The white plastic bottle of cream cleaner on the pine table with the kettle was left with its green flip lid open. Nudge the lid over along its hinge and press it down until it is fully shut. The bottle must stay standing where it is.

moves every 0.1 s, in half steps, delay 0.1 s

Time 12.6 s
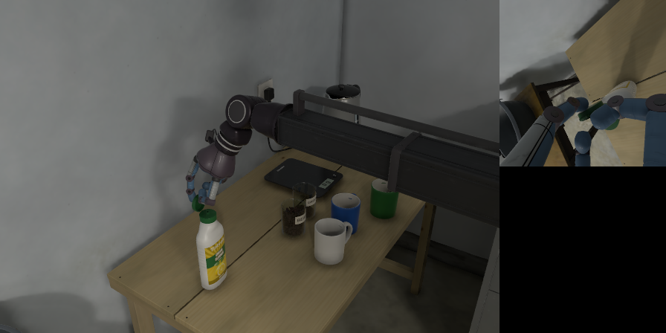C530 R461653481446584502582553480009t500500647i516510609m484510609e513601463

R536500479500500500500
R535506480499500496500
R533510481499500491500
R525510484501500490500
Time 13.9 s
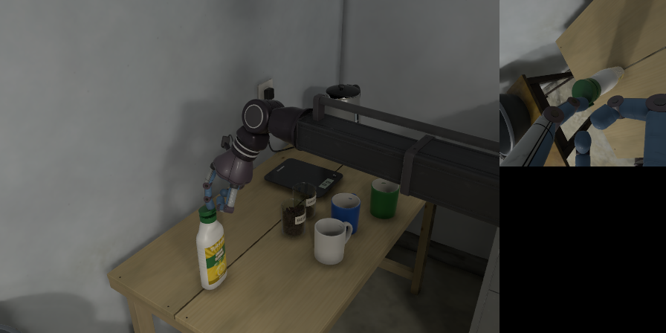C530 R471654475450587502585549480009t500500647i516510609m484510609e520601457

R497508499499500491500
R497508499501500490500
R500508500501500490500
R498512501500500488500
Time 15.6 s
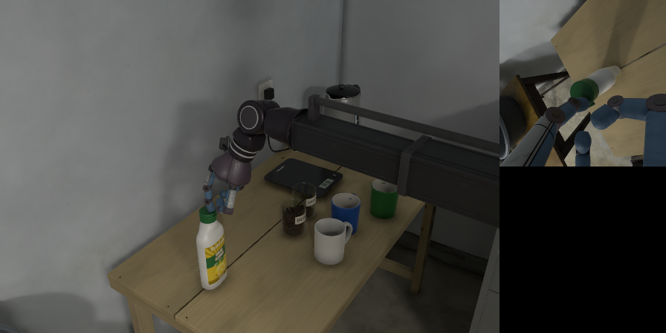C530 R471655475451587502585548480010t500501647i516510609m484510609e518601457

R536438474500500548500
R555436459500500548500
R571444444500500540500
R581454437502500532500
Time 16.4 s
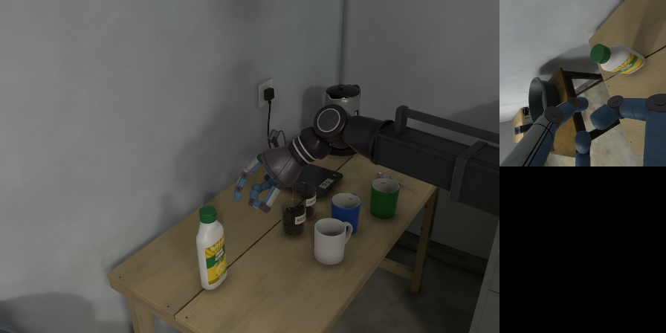C530 R489639459422562503560577480009t500500647i516510609m484510608e553601441

R525496479
R511498491498500501500
hold
hold
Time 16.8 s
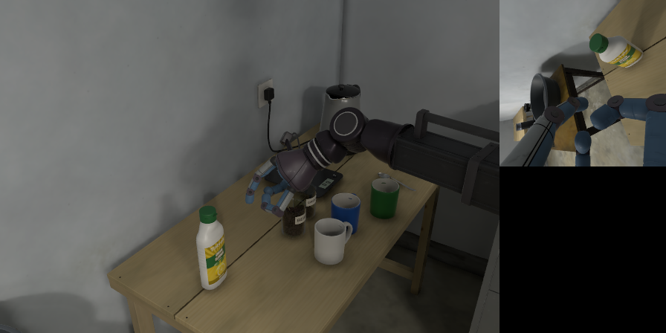C530 R494638455421561503559578481009t500500647i516510609m484510609e560601436

hold
Rt500496502i501500504m499500504
Rt500476507i509505521m492505521
Rt500451508i529517537m471517537
Rt500433500i543525533m457525533
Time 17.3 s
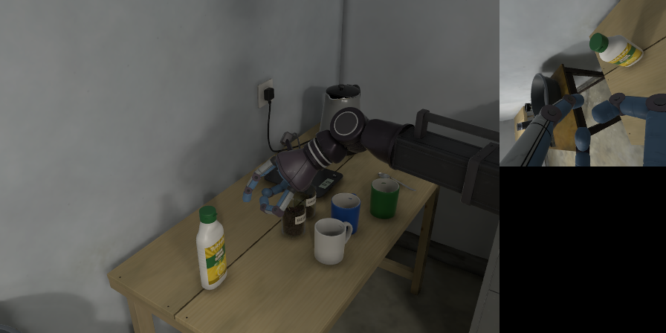C530 R494638455421561503559578480024t500486652i520512622m480512622e560601436

Rt500442493i545526517m455526517
hold
Rt500485494i515508498m486508498
Rt500495498
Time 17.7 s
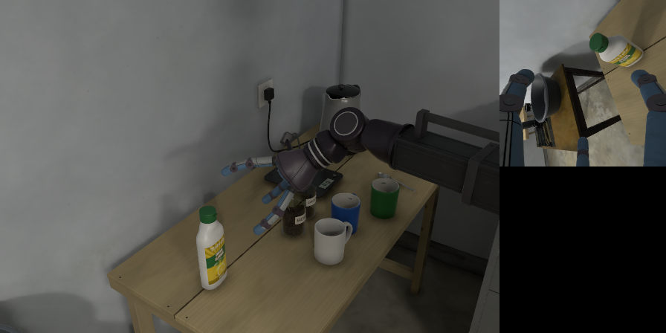C530 R494638455421561503559578480142t500421648i568540648m432540647e560601436

Ri502501499
hold
Rm499500500
hold
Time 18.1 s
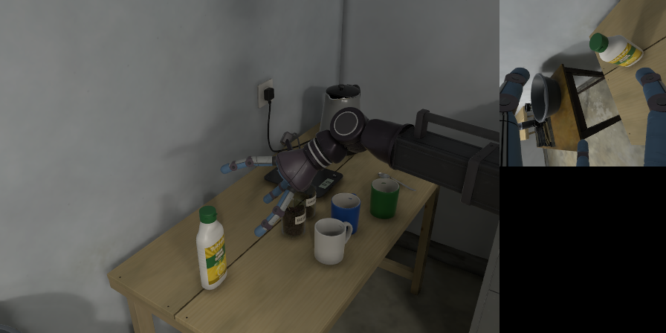C530 R494638455421561503559578480142t500418647i571541647m430541647e560601436

hold
hold
hold
hold
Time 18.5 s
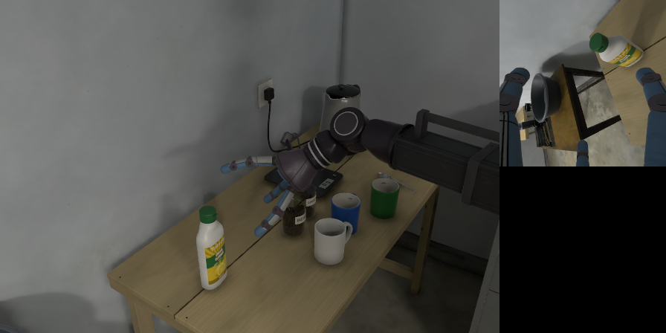C530 R494638455421561503559578480142t500418647i571541646m429541647e560601436

done
